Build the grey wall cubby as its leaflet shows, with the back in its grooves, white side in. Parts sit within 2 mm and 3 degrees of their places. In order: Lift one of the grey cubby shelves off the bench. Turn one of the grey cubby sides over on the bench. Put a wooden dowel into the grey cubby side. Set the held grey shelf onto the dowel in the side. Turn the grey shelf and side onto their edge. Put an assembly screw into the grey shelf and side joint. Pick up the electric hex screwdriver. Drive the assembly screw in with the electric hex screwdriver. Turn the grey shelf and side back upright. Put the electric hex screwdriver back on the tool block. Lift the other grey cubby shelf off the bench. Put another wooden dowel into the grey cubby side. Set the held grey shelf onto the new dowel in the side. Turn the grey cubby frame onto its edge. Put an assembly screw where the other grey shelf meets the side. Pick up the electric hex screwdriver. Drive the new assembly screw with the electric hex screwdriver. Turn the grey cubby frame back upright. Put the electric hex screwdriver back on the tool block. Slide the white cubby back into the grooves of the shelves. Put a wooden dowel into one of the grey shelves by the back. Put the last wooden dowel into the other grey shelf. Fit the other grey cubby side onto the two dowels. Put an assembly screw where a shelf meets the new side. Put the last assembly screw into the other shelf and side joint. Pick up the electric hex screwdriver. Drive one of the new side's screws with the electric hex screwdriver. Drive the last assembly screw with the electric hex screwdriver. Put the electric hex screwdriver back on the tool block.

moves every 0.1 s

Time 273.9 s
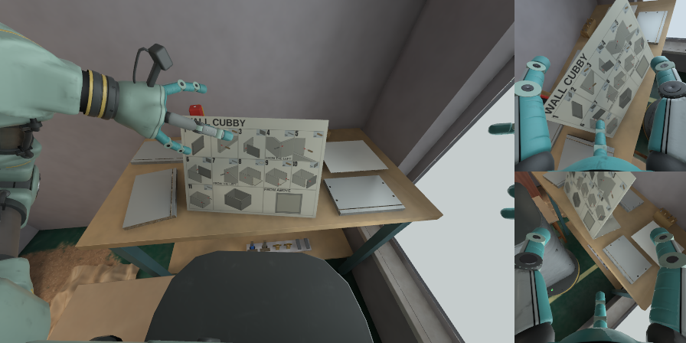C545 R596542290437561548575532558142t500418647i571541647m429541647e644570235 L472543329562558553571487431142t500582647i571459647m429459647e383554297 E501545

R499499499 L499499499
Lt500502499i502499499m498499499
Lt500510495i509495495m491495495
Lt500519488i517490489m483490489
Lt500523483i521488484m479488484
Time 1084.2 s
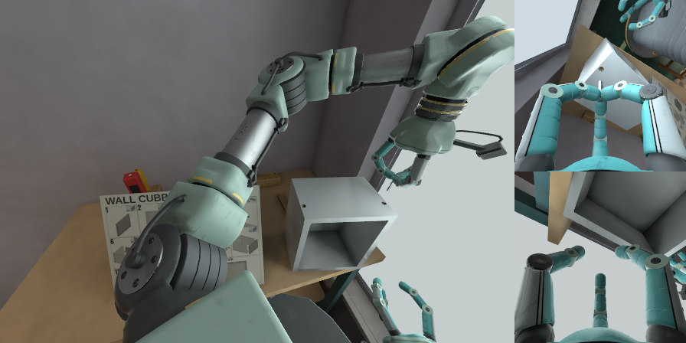C536 R583620289514495599501400495049t500467647i528516647m472516646e567636162 L580559322500600501471501404002t500510631i508496631m492496631e514513344 E557536

hold
L500504497
hold
hold
hold
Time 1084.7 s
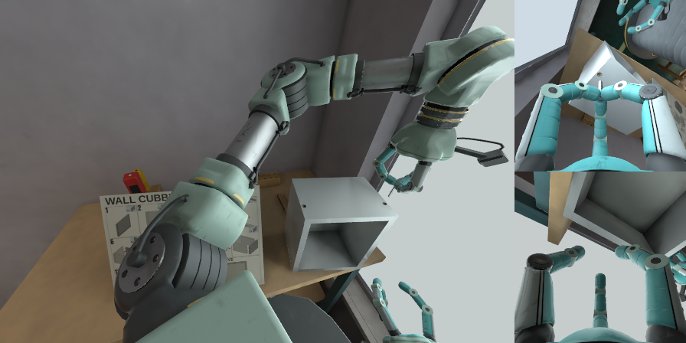C536 R583620289514495599501400495049t500467647i528516647m472516646e567636162 L581561321500600500470500405002t500510631i508496631m492496631e516515344 E557536

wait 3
L498500500
L498500501
hold
hold
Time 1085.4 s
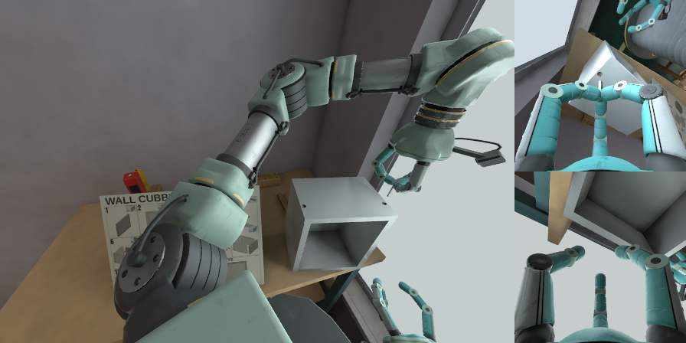C536 R583620289514495599501400495049t500467647i528516647m472516646e567636162 L580562321500600500470500404002t500510631i508496631m492496631e515515344 E557536

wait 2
L500500498
L500502498501500500500
L500505498502500499500
L500508498503500499500
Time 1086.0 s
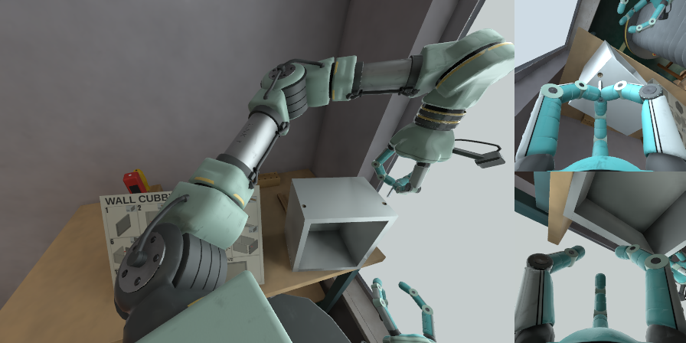C536 R583620289514495599501400495049t500467647i528516647m472516646e567636162 L581562321500600501470501404002t500510631i508496631m492496631e516516344 E557536

L500508498
L500506498502500499500
hold
hold
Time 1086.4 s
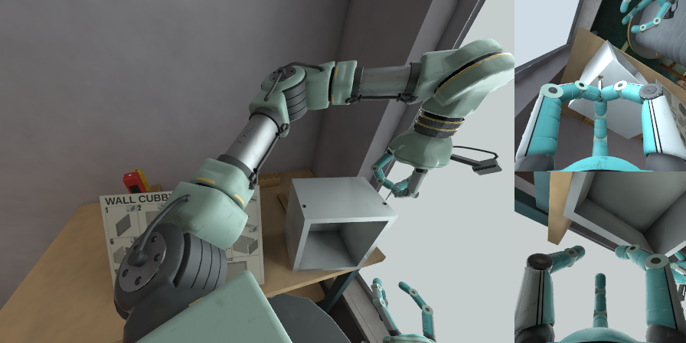C536 R583620289514495599501400495049t500467647i528516647m472516646e567636162 L581565321501600503470503405002t500510631i508496631m492496631e516517345 E557536

hold
hold
L499501499
L500502500499500501500
L500504500498500501500
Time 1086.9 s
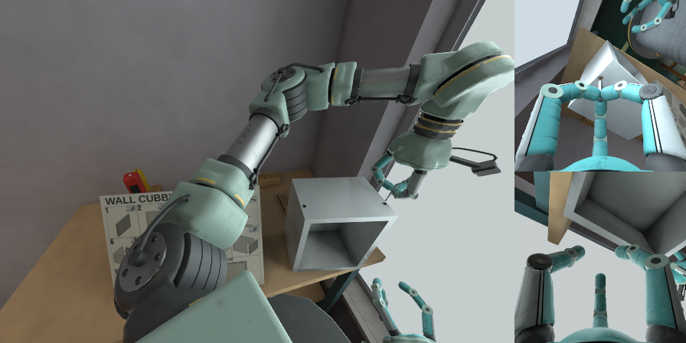C536 R583620289514495599501400495049t500467647i528516647m472516646e567636162 L581565321501600503470503405002t500510631i508496631m492496631e516517345 E557536

L500505500497500501500
L499506500
L499505500498500500500
L499505499
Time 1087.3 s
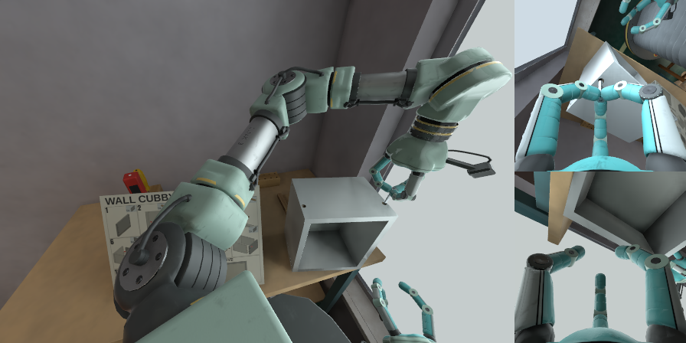C536 R583620289514495599501400495049t500467647i528516647m472516646e567636162 L581567321500600500470500404002t500510631i508496631m492496631e516519346 E557536

L499505499i495502498
L499506499
L499506499
L499505499
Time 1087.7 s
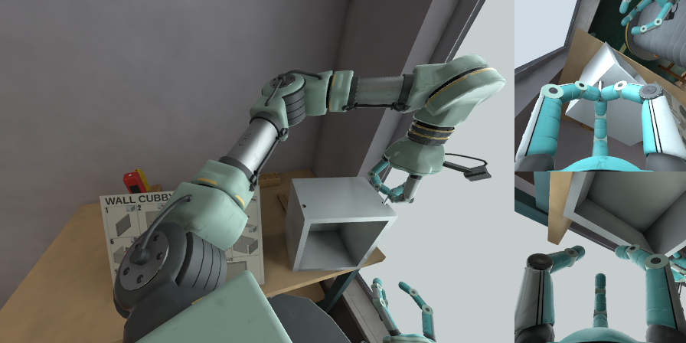C536 R583620289514495599501400495049t500467647i528516647m472516646e567636162 L581570321500600500470500404002t500510631i507496631m492496631e516520346 E557536

L499504499
hold
hold
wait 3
Li496504497m505504497
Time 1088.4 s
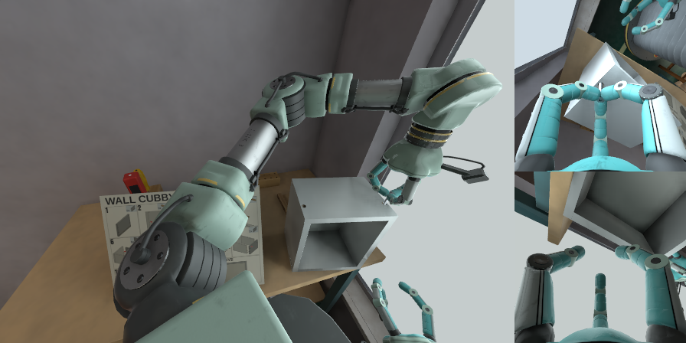C536 R583620289514495599501400495049t500467647i528516647m472516646e567636162 L581571321500600500470500404002t500510631i507496631m492496631e516521347 E557536

L499499499
L499500499
L499501499
L499502499
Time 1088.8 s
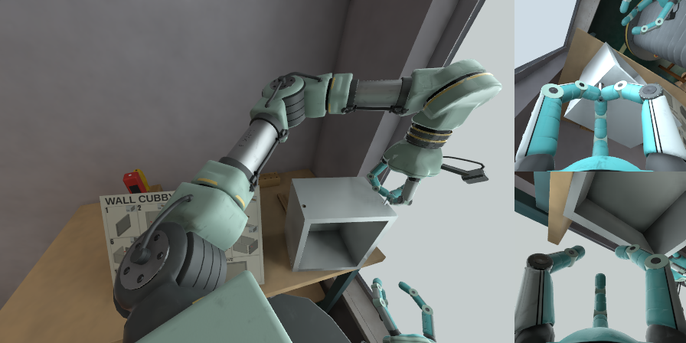C536 R583620289514495599501400495049t500467647i528516647m472516646e567636162 L581571321500600500470500404002t500510631i508496631m492496631e516521347 E557536

L499502499
hold
hold
hold
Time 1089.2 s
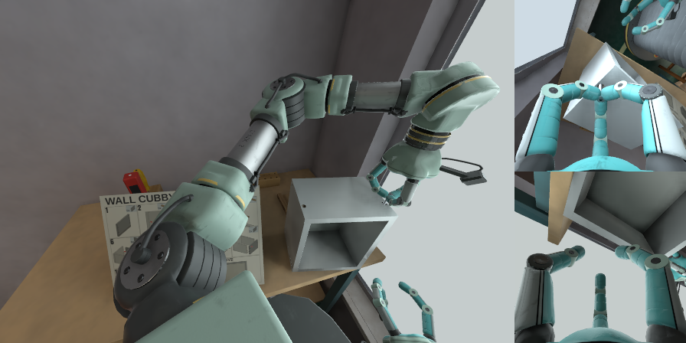C536 R583620289514495599501400495049t500467647i528516647m472516646e567636162 L581572321500600500470500404002t500510631i508496631m492496631e516522347 E557536

hold
Lt500498498i497501498m503502498
Lt500500499i499500500m501500500
Lt500502500i501499500m499499500
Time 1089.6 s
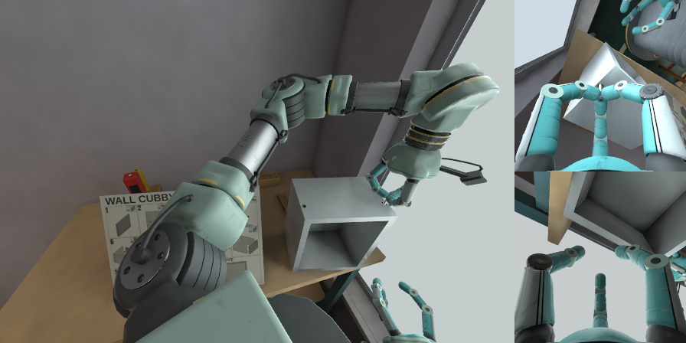C536 R583620289514495599501400495049t500467647i528516647m472516646e567636162 L581572321500600500470500404003t500511631i508496631m492496631e516522347 E557536

Lt500503500i503499500m497499500
Lt500504500i504498500m496498500
Lt500505500i507496500m494496500
Lt500504501i505496501
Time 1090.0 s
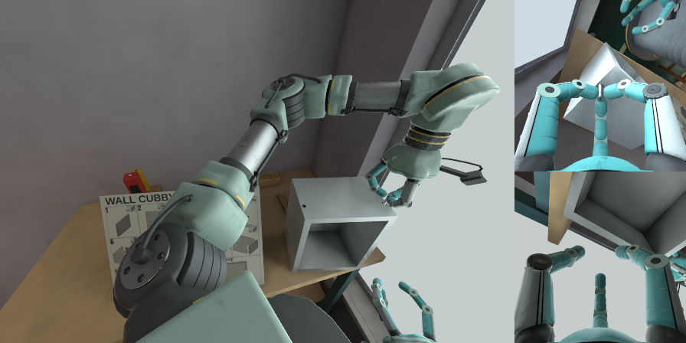C536 R583620289514495599501400495049t500467647i528516647m472516646e567636162 L581572321500600500470500404009t500514631i511495632m489495632e516522347 E557536

Li504497501m497497501
hold
Lm499499501
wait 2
L499495499
L499490499
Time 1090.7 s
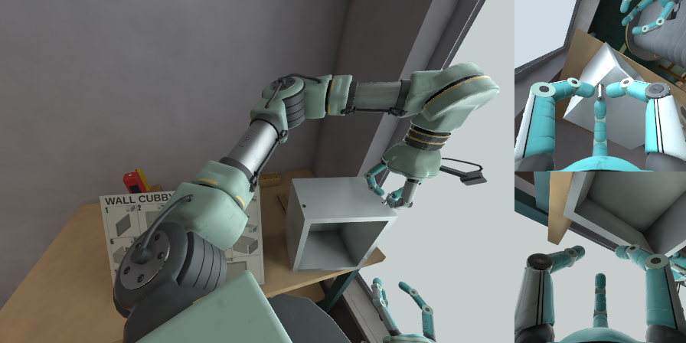C536 R583620289514495599501400495049t500467647i528516647m472516646e567636162 L581572321500600500470500404019t500518632i515491632m485491633e516522347 E557536

L499482499
L499476500
L495471503
L489471509501499500500
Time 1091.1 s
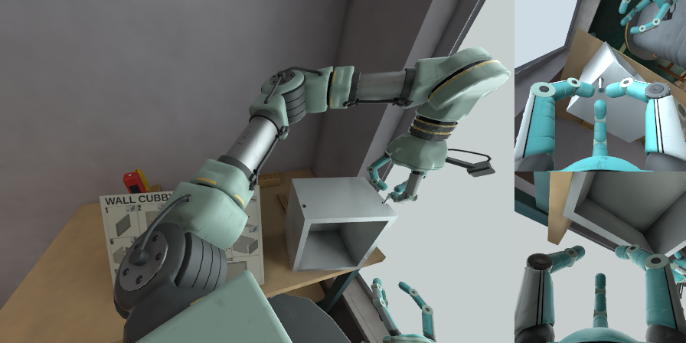C536 R583620289514495599501400495049t500467647i528516647m472516646e567636162 L581566321500600500470500404019t500518632i515491632m485491633e516518345 E557536

L476475522502497499500t500496498i495503497m505503497
L464481535503495498500t500498500i498501500m502501500
L455490548503493498500t500494497i492504495m508504495
L449497555504492497500t500501501i501499501m499500501
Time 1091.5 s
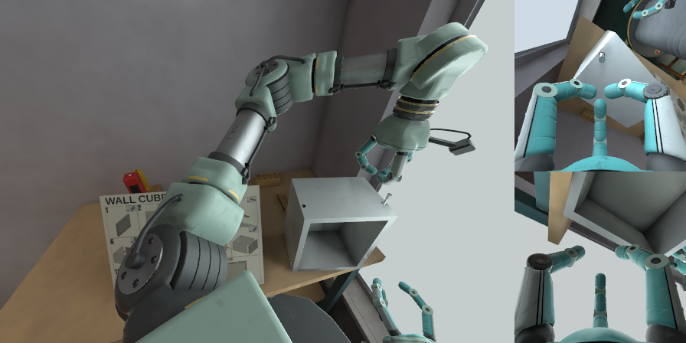C536 R583620289514495599501400495049t500467647i528516647m472516646e567636162 L573560330502600502474503403012t500515631i512493631m488493631e505514349 E557536

L448506560504491498500t500501501
L449512561504490497500i503498503
L451518562504490498500
L453523561503489498500
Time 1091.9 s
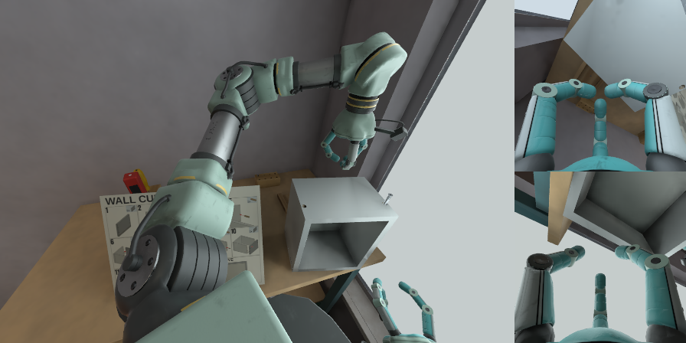C536 R583620289514495599501400495049t500467647i528516647m472516646e567636162 L558562348504600506484507402015t500515632i513492632m487493632e487518355 E557536

L454528561503489498500
L455532560502489498500
L455536559501490498500
L455538558500491499500
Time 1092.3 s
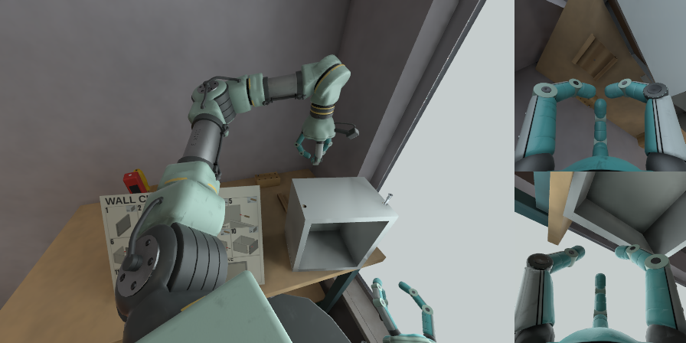C536 R583620289514495599501400495049t500467647i528516647m472516646e567636162 L545572367506599509495509401015t500516632i513492633m486493632e472526359 E557536

L455541557499491499500
L456543556499491500500
L456546554498491500500
L456547552498492501500
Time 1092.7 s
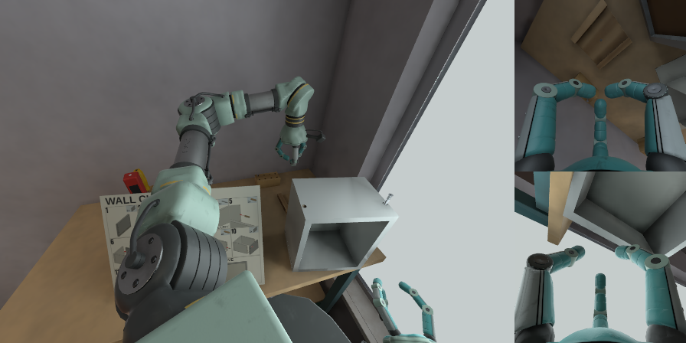C536 R583620289514495599501400495049t500467647i528516647m472516646e568636162 L532585385506600507505507400015t500516632i513492633m486493632e462535360 E557536

L455549550497492501500
L455549549497493502500
L456550547498492502500
L456550546498492502500
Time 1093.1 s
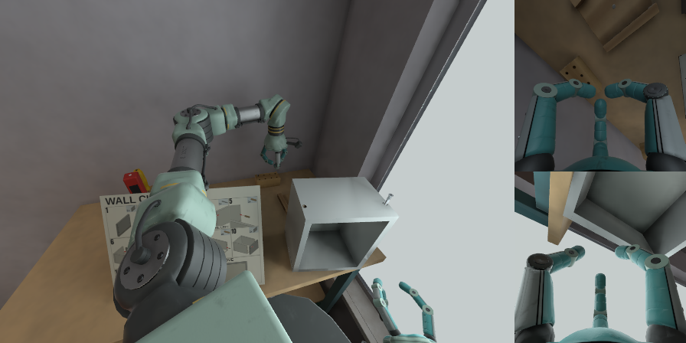C536 R584620289514495599501400495049t500467647i528516647m472516646e568636162 L519600400504600504512503401015t500516632i513492633m486493632e457542360 E557536

L458550542499492503500
L460547539499493503500
L468539531499494502500
L476529523500496502500
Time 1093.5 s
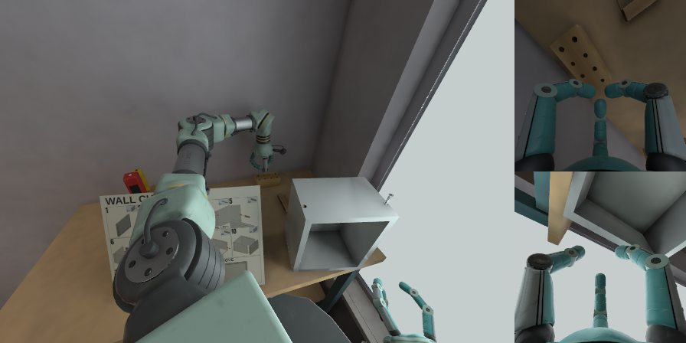C536 R584620289514495599501400495049t500467647i528516647m472516646e568636162 L506615412500600502520502402015t500516632i513492633m486493632e458548361 E557536

L486517513
hold
L497501501
hold
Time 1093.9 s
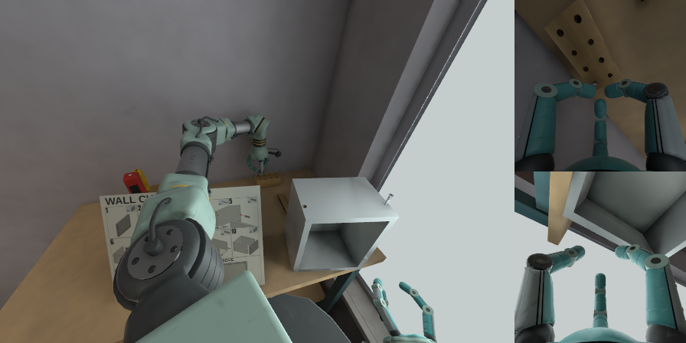C536 R584620289514495599501400495049t500467647i528516647m472516646e568636162 L503620416499600502522502402015t500516632i513492633m486493632e459550361 E557536

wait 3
L500498498
L501497497
hold
hold
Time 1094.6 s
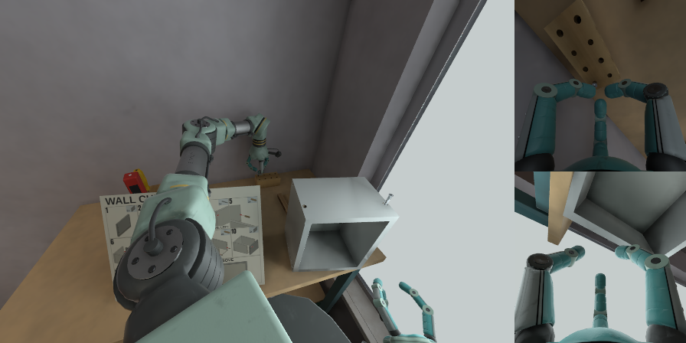C536 R584620289514495599501400495049t500467647i528516647m472516646e568636162 L503620416499600502522502402015t500516632i513492633m486493632e459550361 E557536

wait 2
L499501500
L499504502
L498509505500499500500
L498512507
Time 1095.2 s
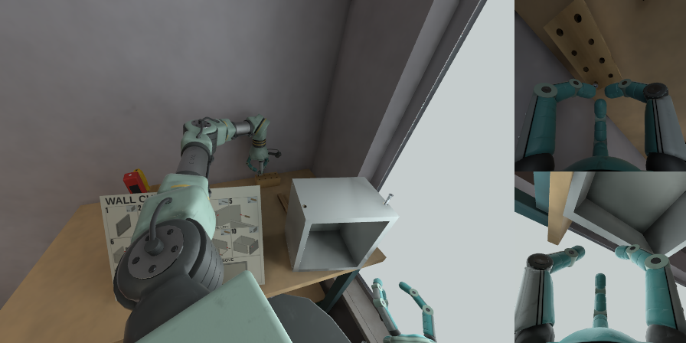C536 R584620289514495599501400495049t500467647i528516647m472516646e568636162 L503621417499600502522502402015t500516632i513492633m486493632e460550361 E557536

L498513507
L498514505
L499513502
L499513500
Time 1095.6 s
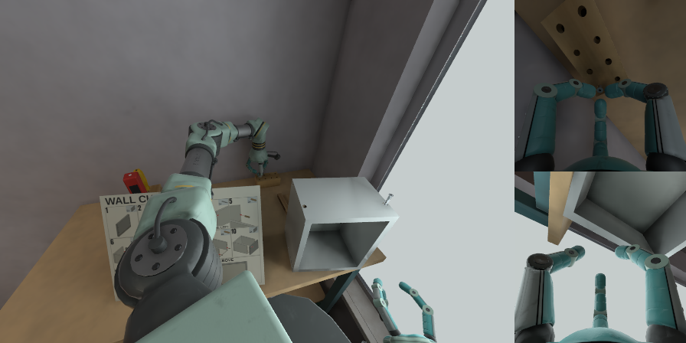C536 R584620289514495599501400495049t500467647i528516647m472516646e568636162 L502626419499600502523502403015t500516632i513492633m486493632e462552361 E557536

L499511499
L499508498
L500504499
hold
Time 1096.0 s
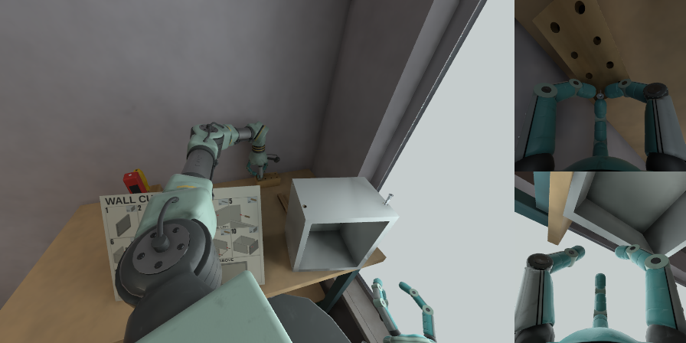C536 R584620289514495599501400495049t500467647i528516647m472516646e568636162 L502629419499600502523502403015t500516632i513492633m486493632e463554362 E557536

hold
hold
Lt500496500i497502500m503501500
Lt500495500i496503500m504502500
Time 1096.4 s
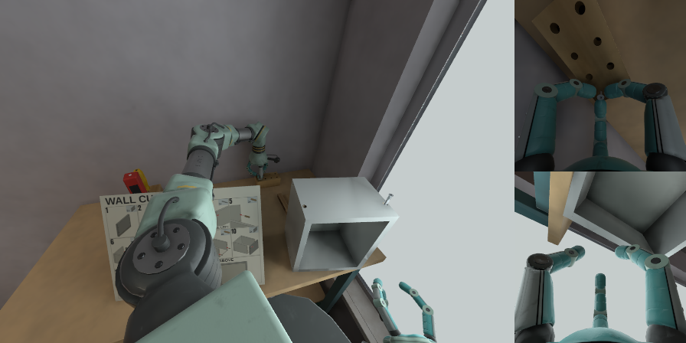C536 R584620289514495599501400495049t500467647i528516647m472516646e568636162 L503629419499600502523502403012t500514632i512493633m487493632e463554362 E557536

Li496503500
L499498498t500496500i496503500m504502500
Lt500500499i499501499m501500500
Lt500498498i496502497m504502497
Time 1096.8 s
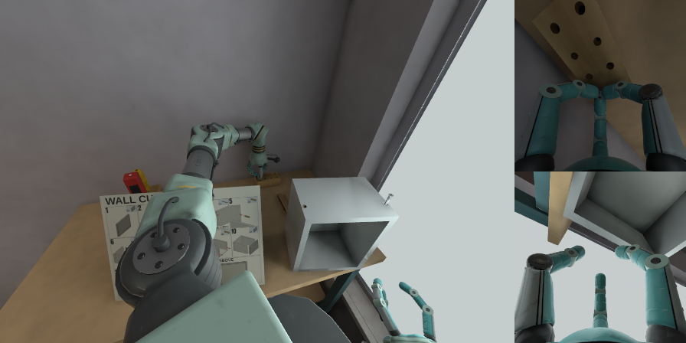C536 R584620289514495599501400495049t500467647i528516647m472516646e568636162 L502629419499600502523502403007t500511632i510494633m489494633e463554362 E557536

Lt500496496i493504494m507504494
Lt500495497i492504494
hold
Lt500496498i494503497
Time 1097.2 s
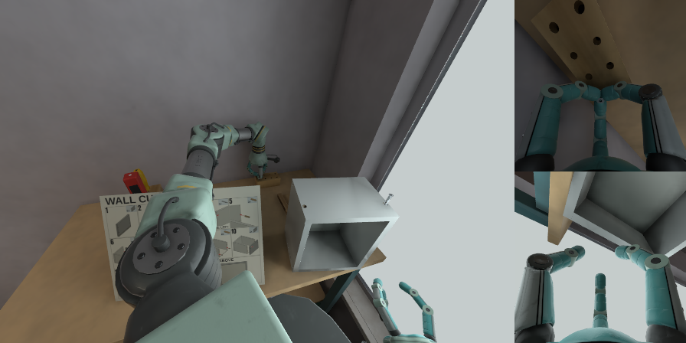C536 R584620289514495599501400495049t500467647i528516647m472516646e568636162 L502629419499600502523502403002t500509631i508496631m492495630e463554362 E557536

Lm505503497
hold
hold
L500497499
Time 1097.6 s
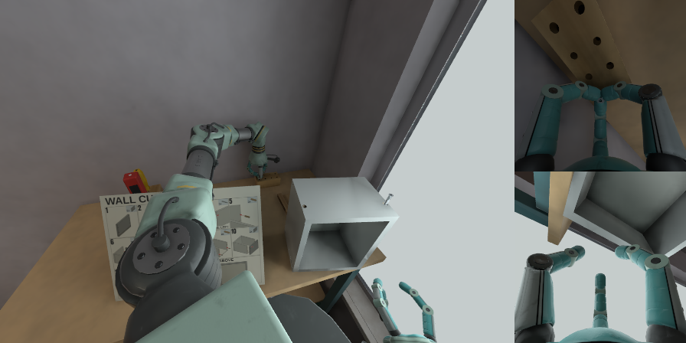C536 R584620289514495599501400495049t500467647i528516647m472516646e568636162 L502629419499600502523502403002t500509631i507496631m491495631e463554362 E557536

L500495499
L500491498
L499486498
L499481498
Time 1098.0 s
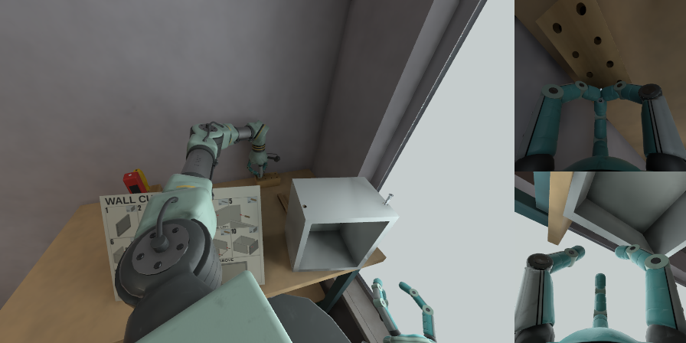C536 R584620289514495599501400495049t500467647i528516647m472516646e568636162 L502628419499600502523502403002t500509631i507496631m491495631e463553361 E557536

L499476498
L500472497
L501469495
L502463489
